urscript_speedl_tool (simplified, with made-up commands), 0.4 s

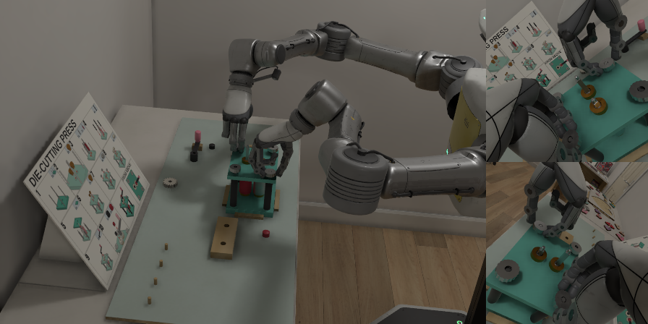R 35 818 1462, 0 100 1, -20 1 -98, 23, tips 16 32 134, 25 73 136, 7 71 136, -11 44 72. L 110 819 1336, 1 100 -1, 100 -1 -9, 23, tips 15 -30 135, 25 -69 136, 6 -68 136, -11 -44 71. Base. Camera 958, 3 51 86, 100 -5 0

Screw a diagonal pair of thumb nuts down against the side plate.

right: speedl(in_tool([0.005, 0.004, 0.001, -0.01, 0.02, 1.89]), a=5)
right: rq_move(242)
right: set_thumb([0.003, 0.045, -0.012])
right: set_index([-0.002, -0.028, -0.005])
right: set_middle([-0.002, -0.019, -0.010])
right: set_ring([0.000, 0.000, -0.011])
left: speedl(in_tool([-0.006, -0.001, 0.000, 0.00, 0.01, 1.90]), a=5)
left: rq_move(244)
left: set_thumb([0.006, -0.040, -0.011])
left: set_index([-0.002, 0.021, -0.005])
left: set_middle([0.000, 0.021, -0.006])
left: set_ring([0.000, 0.000, -0.011])
set_base([0.000, 0.000, 0.000])
